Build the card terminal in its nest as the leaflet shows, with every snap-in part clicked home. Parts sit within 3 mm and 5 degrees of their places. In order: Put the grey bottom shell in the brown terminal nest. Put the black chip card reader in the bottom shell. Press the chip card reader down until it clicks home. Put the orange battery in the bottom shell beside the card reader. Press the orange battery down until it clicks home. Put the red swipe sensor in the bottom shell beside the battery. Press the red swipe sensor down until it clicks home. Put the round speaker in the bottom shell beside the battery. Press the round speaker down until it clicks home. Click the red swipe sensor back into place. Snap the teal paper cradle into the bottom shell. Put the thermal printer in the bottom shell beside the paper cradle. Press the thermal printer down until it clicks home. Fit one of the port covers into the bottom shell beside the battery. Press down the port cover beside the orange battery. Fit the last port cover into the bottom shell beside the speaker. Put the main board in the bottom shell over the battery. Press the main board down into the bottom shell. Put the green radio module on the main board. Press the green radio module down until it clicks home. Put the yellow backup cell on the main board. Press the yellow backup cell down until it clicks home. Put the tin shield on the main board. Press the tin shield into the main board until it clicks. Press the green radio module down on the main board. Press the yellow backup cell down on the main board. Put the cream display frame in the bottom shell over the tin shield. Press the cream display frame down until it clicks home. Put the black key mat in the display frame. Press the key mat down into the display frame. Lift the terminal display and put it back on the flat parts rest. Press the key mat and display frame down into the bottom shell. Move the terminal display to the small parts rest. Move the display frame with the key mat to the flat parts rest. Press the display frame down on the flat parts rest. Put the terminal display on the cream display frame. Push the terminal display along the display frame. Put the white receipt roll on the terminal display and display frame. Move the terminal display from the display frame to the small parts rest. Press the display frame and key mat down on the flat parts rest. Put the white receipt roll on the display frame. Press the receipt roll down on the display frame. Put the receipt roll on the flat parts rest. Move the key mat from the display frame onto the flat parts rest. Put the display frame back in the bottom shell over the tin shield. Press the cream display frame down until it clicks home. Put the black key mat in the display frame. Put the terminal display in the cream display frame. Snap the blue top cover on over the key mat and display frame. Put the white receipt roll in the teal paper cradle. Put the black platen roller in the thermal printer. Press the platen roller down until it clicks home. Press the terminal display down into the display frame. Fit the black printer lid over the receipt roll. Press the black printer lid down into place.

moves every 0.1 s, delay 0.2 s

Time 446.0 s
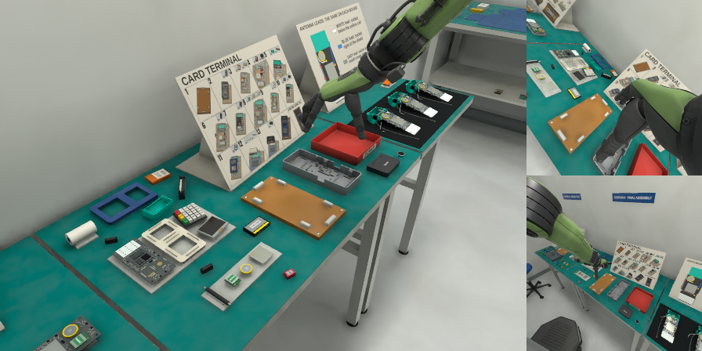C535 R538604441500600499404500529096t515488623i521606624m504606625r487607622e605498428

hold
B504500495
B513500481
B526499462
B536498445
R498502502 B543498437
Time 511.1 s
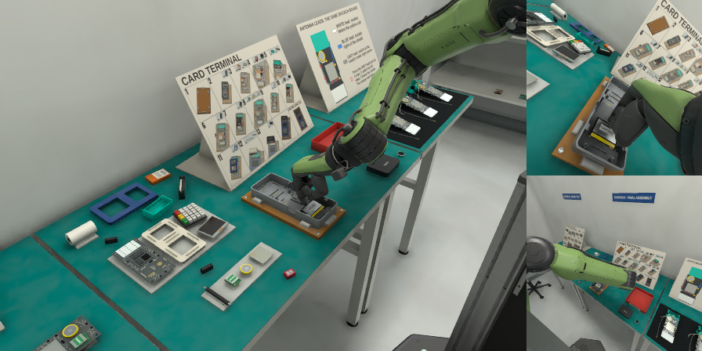C535 R524647434496600502421496562000t521544580i517548624m506544575r490540566e582576481

R502500498
R502499498500500500500i500498500
R502499498i500500501
R502500498500500500500
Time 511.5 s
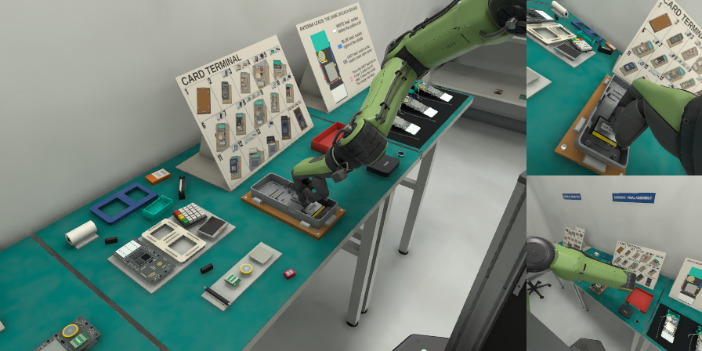C535 R525648434497600501421497562000t521544580i517548624m506544575r490540566e583577481

R503500498
R503500498500500499500i500499500
R503500498i500498500
Ri500499500
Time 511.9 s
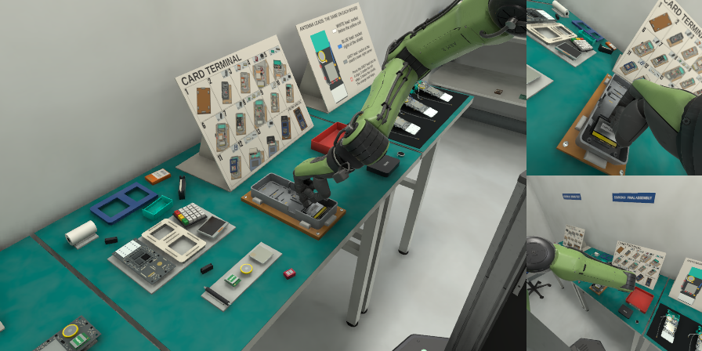C535 R525647433498600501421498562000t521544580i517548624m506544575r490540566e584578481

R501500499
hold
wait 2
R501495499500500501500
R502492498
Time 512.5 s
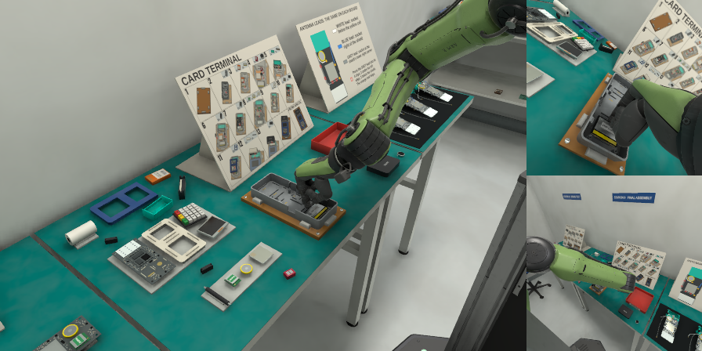C535 R526647433498600501421498562000t521544580i517548625m506544575r490540566e584578480

R505493496
R508497493499500499500
R510500492498500498500
R510501492498500498500
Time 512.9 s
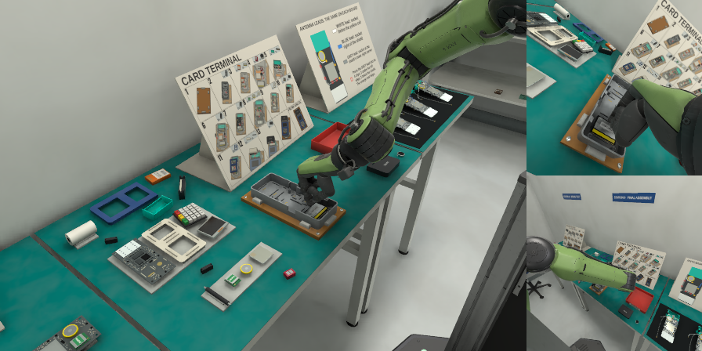C535 R528645431498600501421498562000t521544580i517547624m506544575r490540566e584577481

R506502495499500498500
R502504497
R500505499
hold
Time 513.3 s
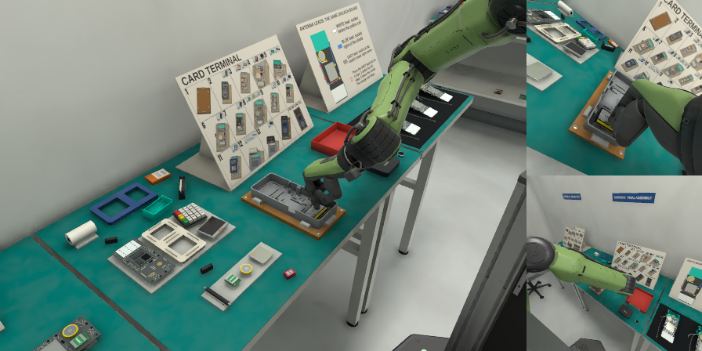C535 R531646429501600499421501562000t521544580i517547624m506544575r490540566e586579480

R500502500500500500500i500501500
R500503500
R500504500
R500504501
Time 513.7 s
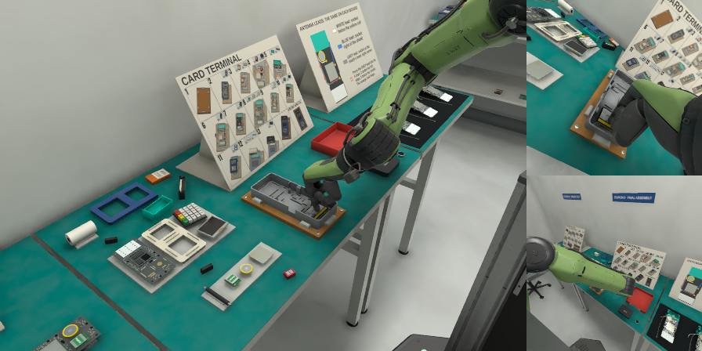C535 R531646429501600498421502562000t521544580i517547624m506544575r490540566e587581479

R500505501500500499500
hold
hold
R500506501i499503501
hold
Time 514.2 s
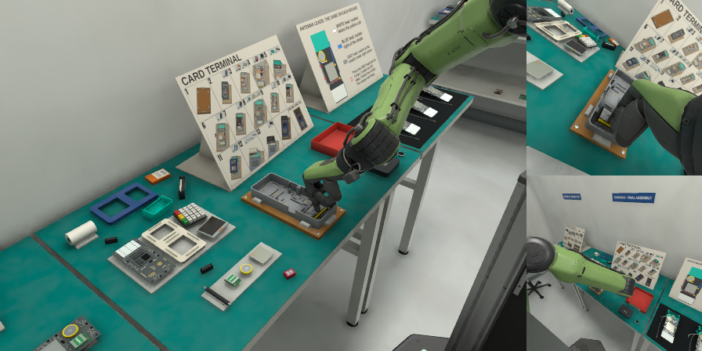C535 R531647429501600498422502562000t521544580i518546624m506544575r490540566e587581479

hold
Ri499503501
Ri499504501
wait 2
R500501501500500500500
R500495502501500501500
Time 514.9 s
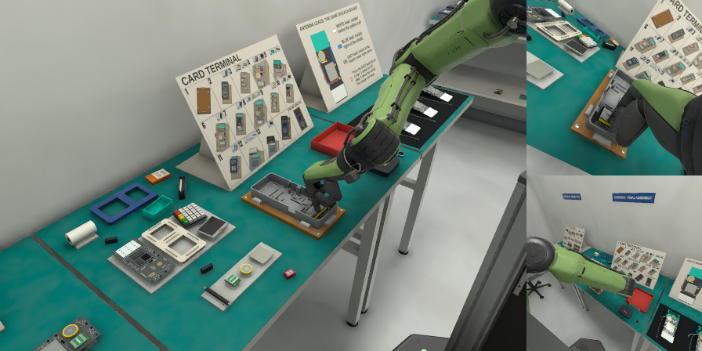C535 R531647428501600498421502562000t521544580i518546624m506544575r490540566e587581479

R499487502502500502500i499505501
R499481501502500503500i500503501
R500486499i500502501
hold
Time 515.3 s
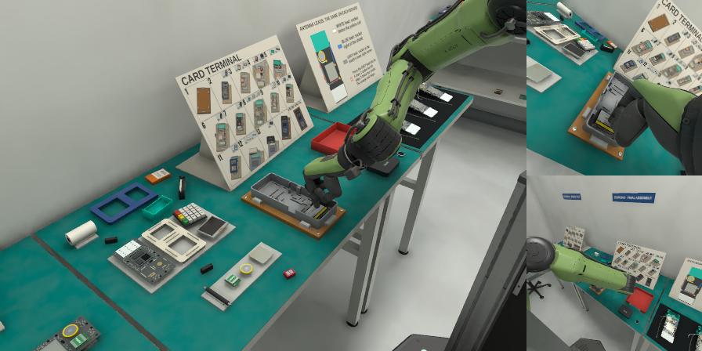C535 R531643429499600499421500562000t521544580i517547624m506544575r490540566e586579480

Ri500501500
Ri500499500
hold
R500495500e500495500
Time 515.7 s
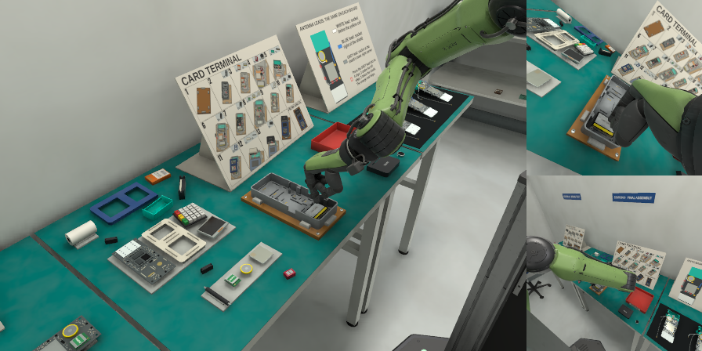C535 R531641429498600500421498562000t521544580i518548625m506544575r490540566e584577481

R500487500e500487500
R500478500e499479500
R500473500e498475501
R500472501e498474501
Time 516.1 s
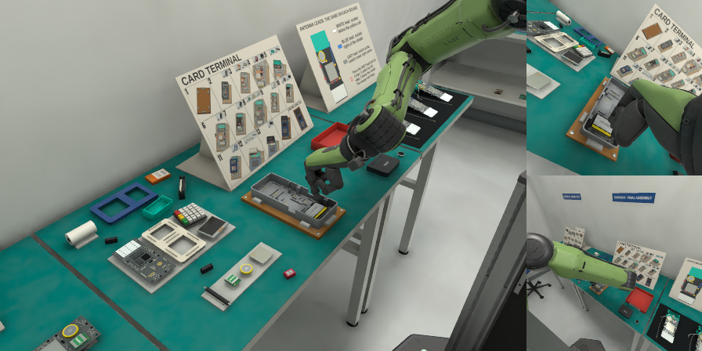C535 R531637429498600500421498562000t521544580i517548625m506544575r490540566e584575481

R500475501e499475501
R500481501e502479499
R500490500
hold
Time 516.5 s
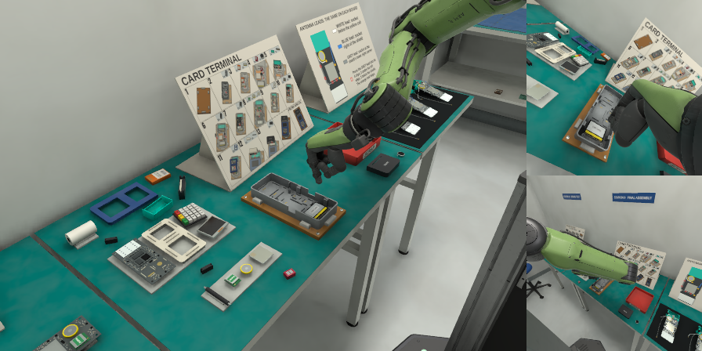C535 R531626429497600500421498562000t521544580i517548625m506544575r490540566e584564481

R500500500
hold
hold
hold
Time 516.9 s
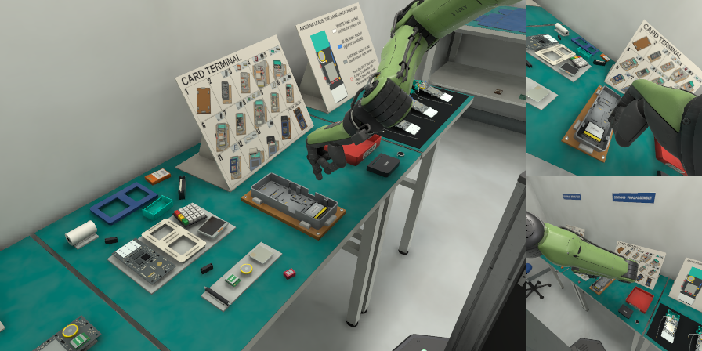C535 R531625429498600500421498562000t521544580i517548625m506544575r490540566e584561481

B505500493
B518500478
B533499459
B544498444
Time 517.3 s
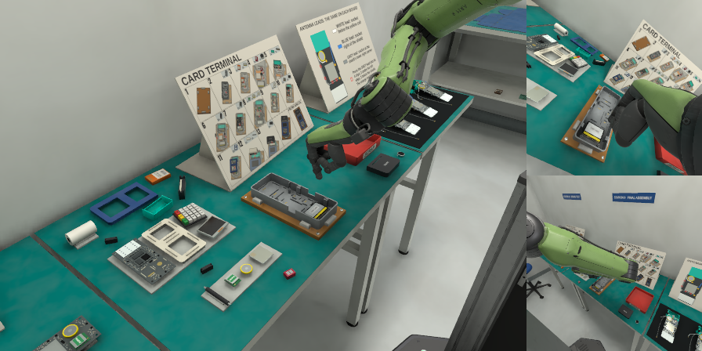C535 R531625430497600500422498563000t521544580i517548625m506544575r490540566e584561481

R497501499 B548497438
B547497441
B539498453
B526499470
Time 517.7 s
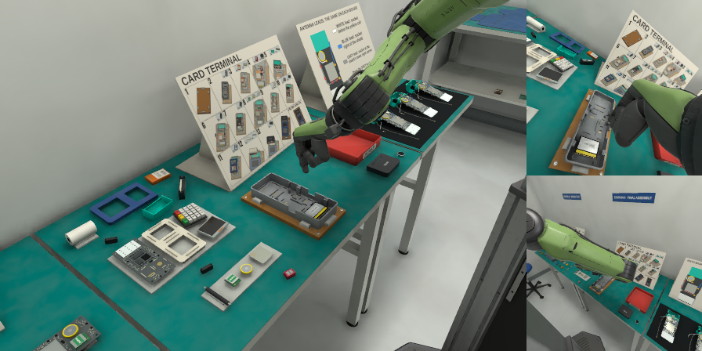C535 R523625437498600501433498574000t521544580i517548625m506544575r490540566e584561480

R501499500
R501499499
hold
hold
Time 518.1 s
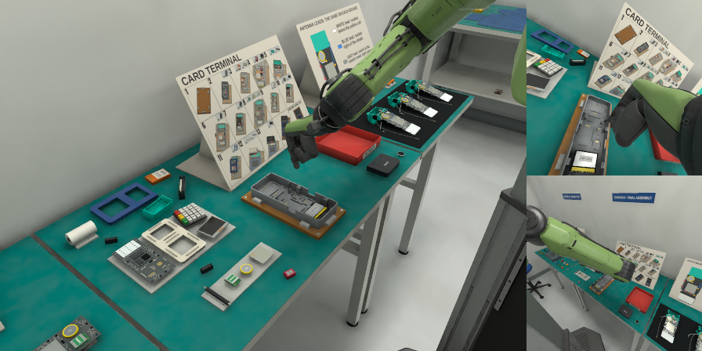C535 R519625440498600501439498579000t521544580i517548625m506544575r490540566e584561478

hold
hold
hold
R501499500
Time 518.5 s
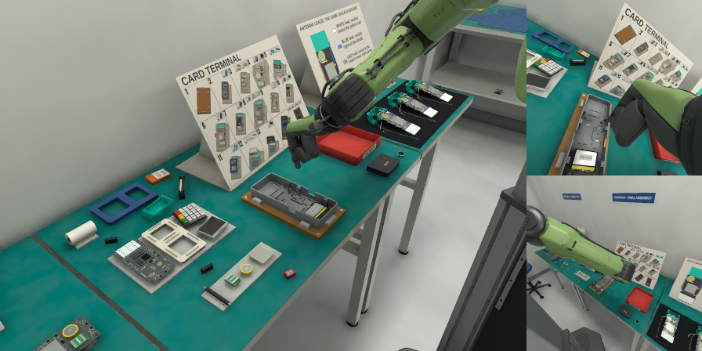C535 R519625440498600501439498579000t521544580i517548625m506544575r490540566e584561478

hold
hold
hold
Rt500500504i499505502
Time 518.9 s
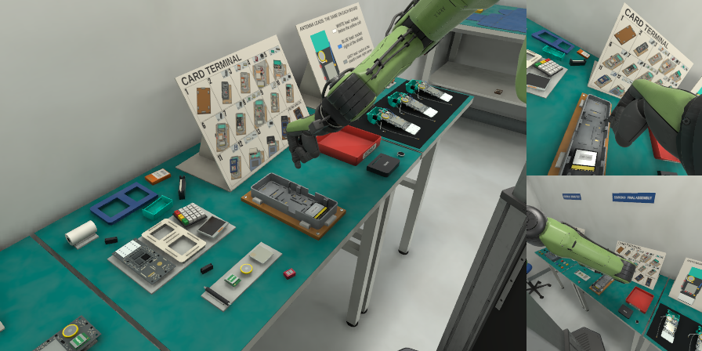C535 R519625440498600501439498579000t521544580i517548625m506544575r490540566e584561478

Rt498496522i497521504
Rt496476540i497538503
Rt495452537i499547499
Rt496450519i499534497
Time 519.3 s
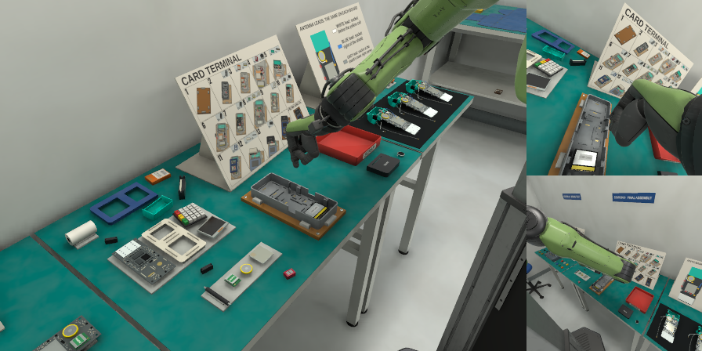C535 R519625440498600501439498579000t520543596i516560628m506544575r490540566e584561478

Rt499471503i501517497
Rt499488498i500509497
Rt500495498
Ri500504499
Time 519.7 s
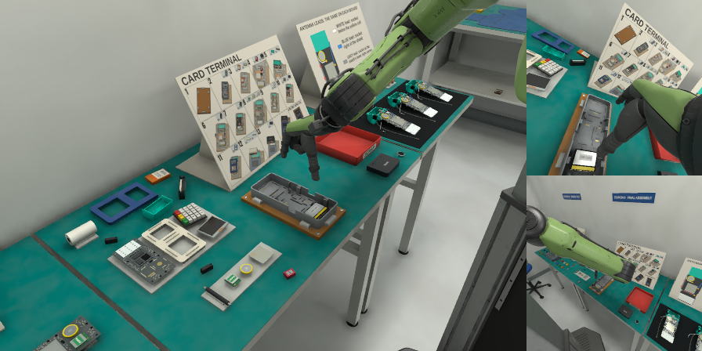C535 R519625440498600501439498579065t516492624i515601625m506544575r490540566e584561478

Rt500499500
hold
hold
R499500500500500500500t500503501i500499500
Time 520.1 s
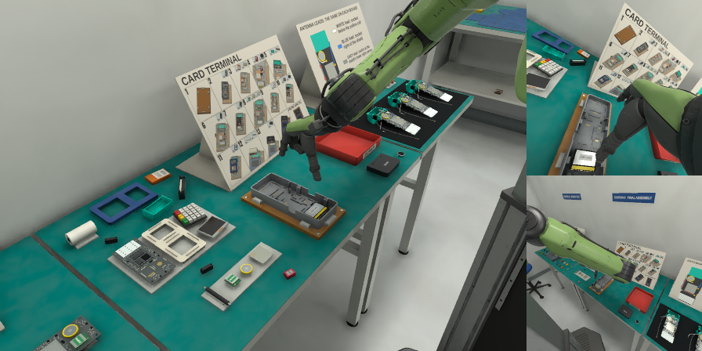C535 R519625440498600501439498579071t515488623i515606624m506544575r490540566e584561478

R491502501t500505501i500495501
R480505502501499501500t500506501i500491502
R466507503502499501500t500506500i500491501
R457508504502498501500t500508500i500490501
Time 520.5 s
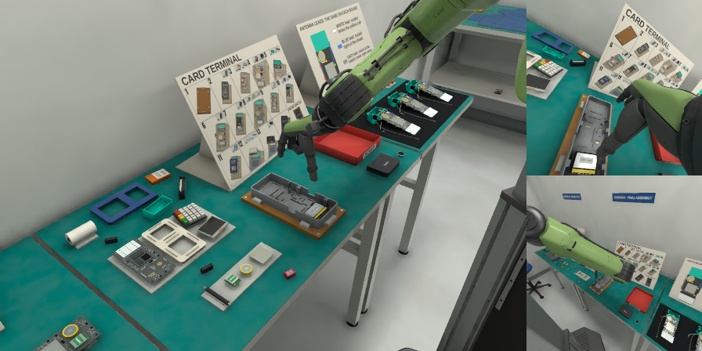C535 R517626440497600501439498579065t515493624i515602624m506544575r490540566e583562477

R452506503502498501500t500510500i500495500
R450504503502498501500i500492500
R450503501501497500500i500499500
R450502499501497500500t500505500i500495500m500500499r500500499
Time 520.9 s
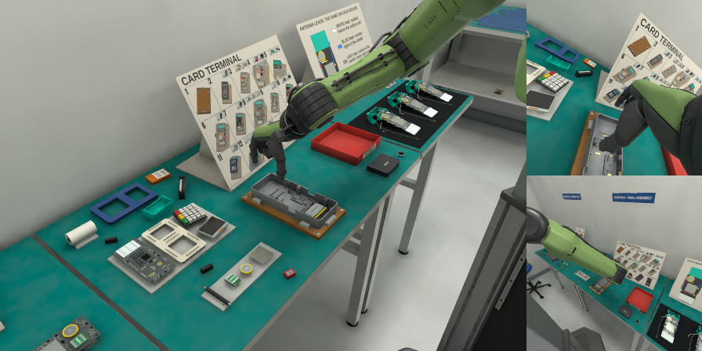C535 R499629441496600504437495577049t515503624i515591626m506544575r490540566e577571470

R450500496500497500500t500503500i500497500r500501500
R450498494499496500500t500510500i500489500
R452496491499495499500t500502500i500499500
R454494489499495499500t500506500i500495500m500500499r500500499
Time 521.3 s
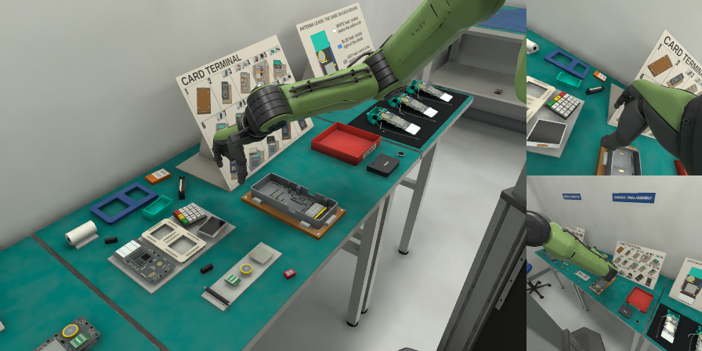C535 R479630440497600504433495574041t515508624i515585626m506544574r490540566e564579459

R462493490499495499500t500503500i500495500m500500501r500499500
R472494493499496500500i500496500
R479498501t500503500i500497500
R481501509t500501500i500497500
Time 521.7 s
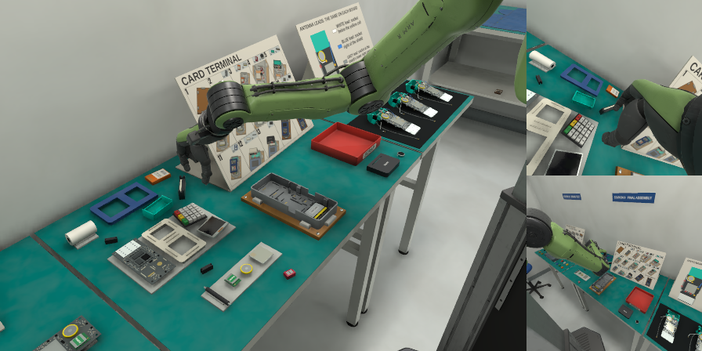C535 R461628435500600502428498570031t515514625i515578626m506543574r490540566e551581447

R477503518501500500500t500506499i500492499m500500498r500501498
R472504524502501500500t500501500i500498500m501500500r500501500
R470504527t500501500i500502500
R471503529501501500500m500500501r500500501
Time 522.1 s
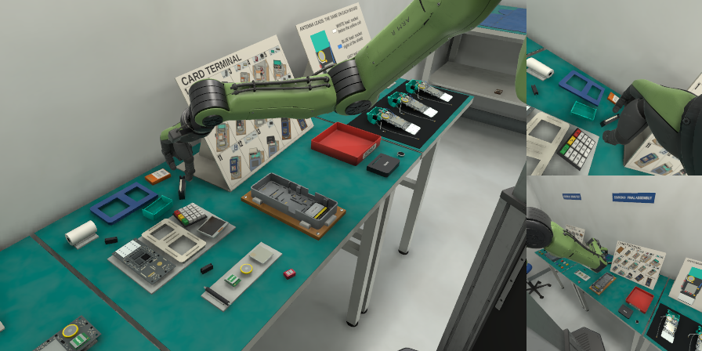C535 R452629439500600503428498569024t515518624i515573625m506543573r490540565e544580443

R473502531501501500500
R474502534501501500500
R477503536500501500500
R481504537500502499500
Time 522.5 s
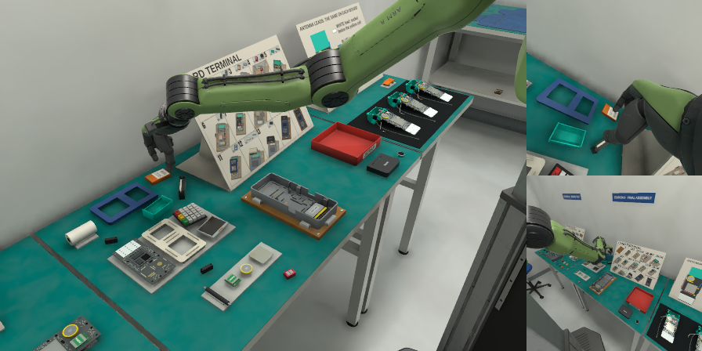C535 R440630451501600504429498570026t515518624i515576626m506543574r490541566e533574440

R488504532499501499500
R494502524
R498501513500500500500
hold
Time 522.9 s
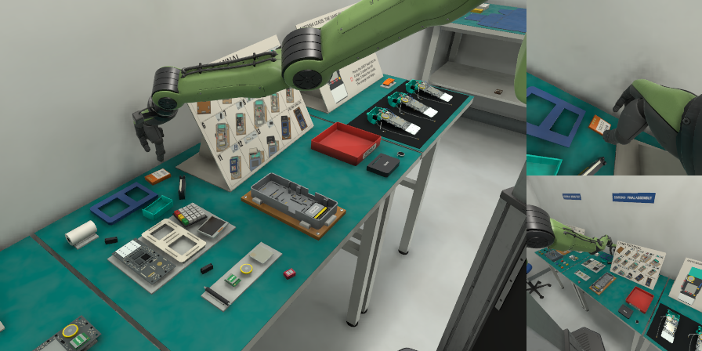C535 R432632464503600503430500571026t515518624i515576626m506543574r490541566e520563436

hold
R501500500500501500500
hold
hold
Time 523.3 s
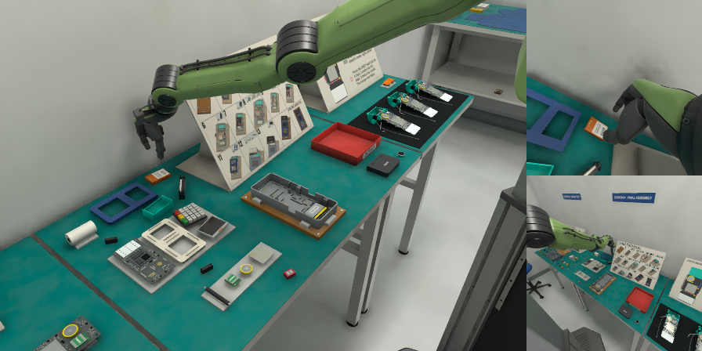C535 R432632466502600503430500571026t515518624i515576626m506543574r490541566e518560436

hold
hold
R499499502500499500500
R498498503
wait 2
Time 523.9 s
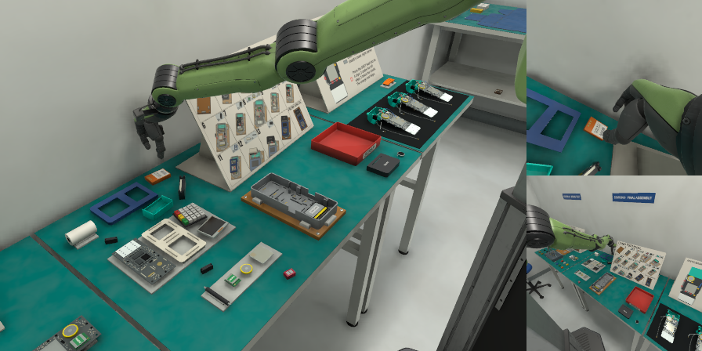C535 R432632467503600502430500571026t515518624i515576626m506543574r490541566e517560436

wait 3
R500500500
hold
R500501500
hold
R500501500
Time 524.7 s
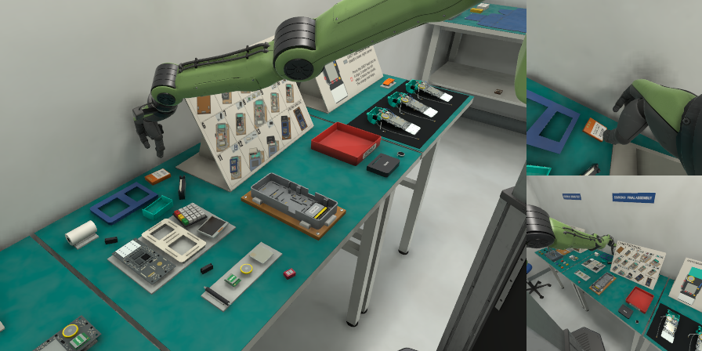C535 R431632467502600502430500571026t515518624i515576626m506543574r490541566e516559436

R500502500e501504501
hold
R501503500
R500502500
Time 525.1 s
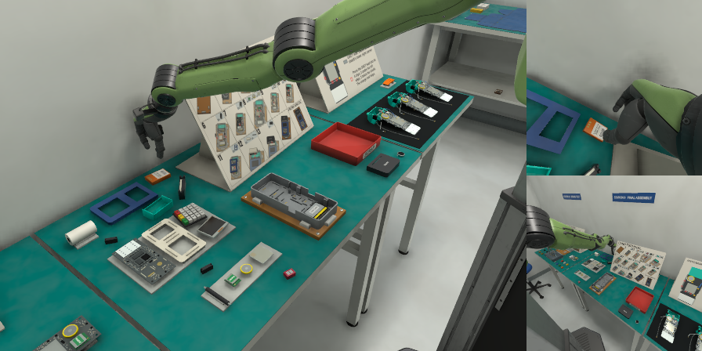C535 R431633467502600502430500571026t515518624i515576626m506543574r490541566e516559436

R500503499e500504500
R500503499
R500504500e501506501
R500503500
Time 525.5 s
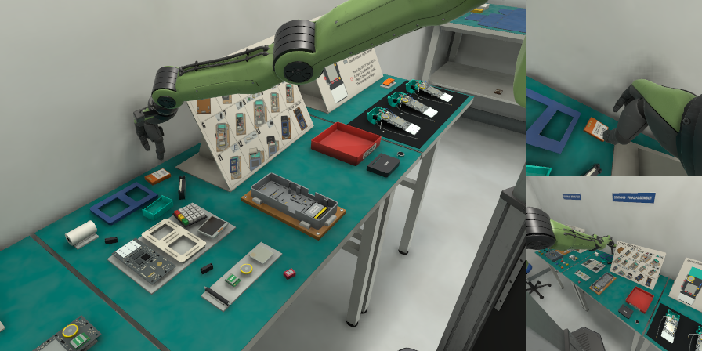C535 R431634467502600502429500571026t515518624i515576626m506543574r490541566e516560435

R500504500e500505500
R500504500
R500504500e500506500
R500504500
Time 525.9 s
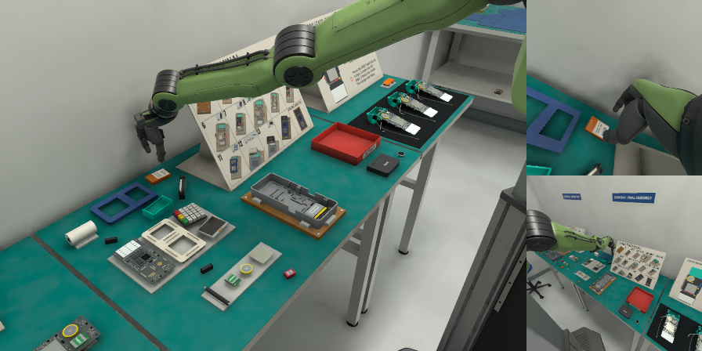C535 R431636467502600502430500571026t515518624i515576626m506543574r490541566e517562436

R501505500e501507500
R500504499e500506500
R500506500e500507500
R499505500
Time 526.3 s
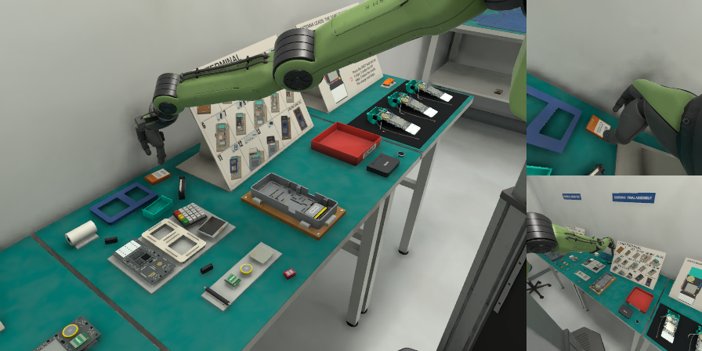C535 R431638467502600502430500571026t515518624i515576626m506543574r490541566e516564436

R500505500e500506500
R500505499
R501506500e501508501
R500505500
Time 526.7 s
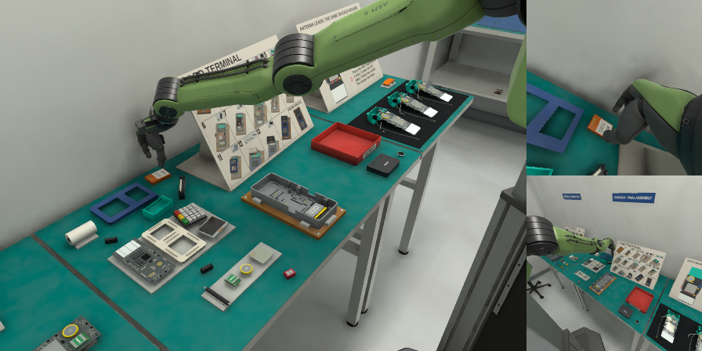C535 R431640467502600502430500571026t515518624i515576626m506543574r490541566e516566436

R500506500e501508501
R499505499
R500506500e501508501
R500505500
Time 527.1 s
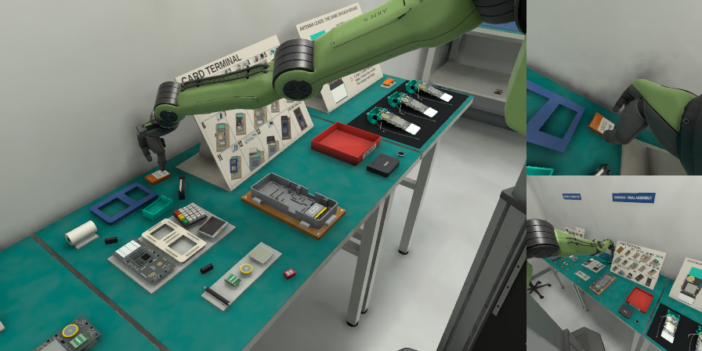C535 R431642467502600502430500571026t515518624i515576626m506543574r490541566e516568436

R501506500e501507501
R500504500
R500505500e501507500
R499504500
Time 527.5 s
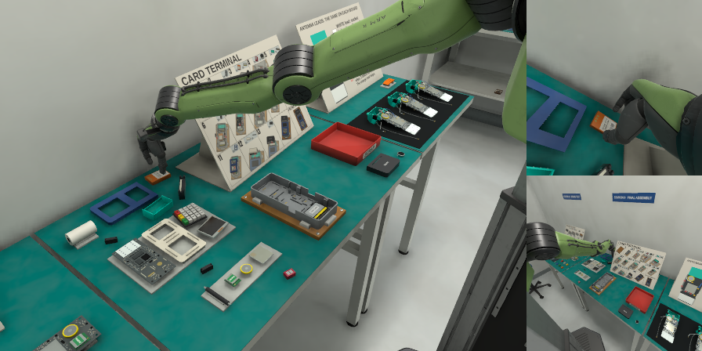C535 R431645467502600502430500571026t515518624i515576626m506543574r490541566e516571436

R500506500e501507500
R500504499
R501505500e501507501
R500504500
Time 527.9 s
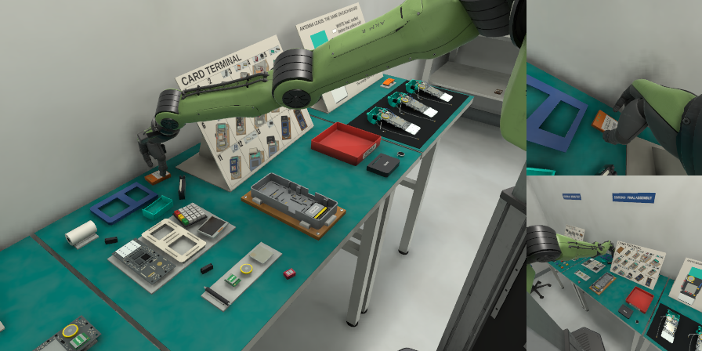C535 R431647467502600502430500571026t515518624i515576626m506543574r490541566e516572436

R500504500e500505500
R500503499
R501504500e501506501
R500503500
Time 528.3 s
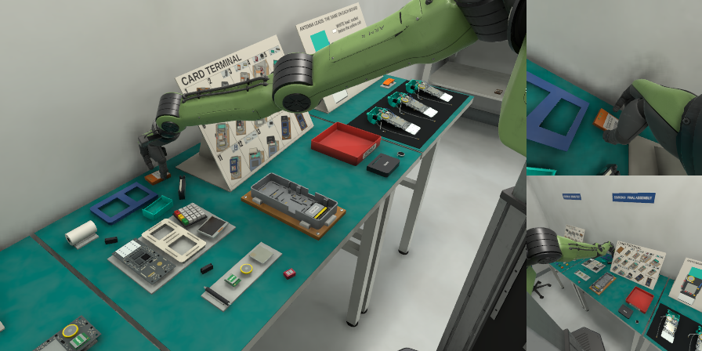C535 R431648467502600502430500571026t515518624i515576626m506543574r490541566e516574436

R500503500e500504500
R499502499
R500503500
R500502500e500503500
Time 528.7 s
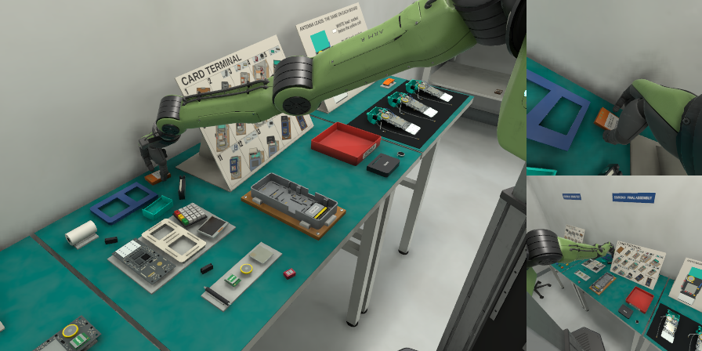C535 R431650467502600502430500571026t515518624i515576626m506543574r490541566e516576436

hold
R501502500
hold
R500501499
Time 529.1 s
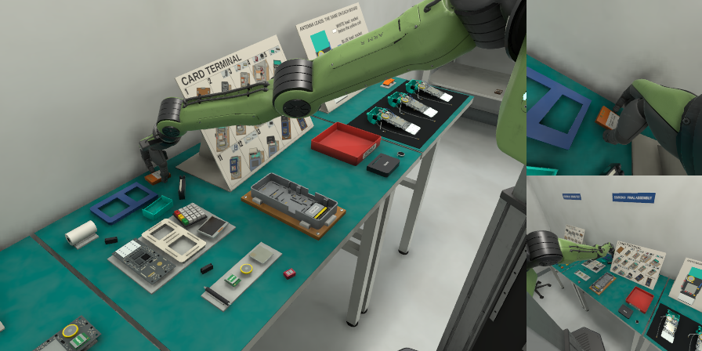C535 R431651467502600502430500571026t515518624i515576626m506543574r490541566e517577436

hold
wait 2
Rt500505500i500495500
R500500500
Rt500505500i500495500
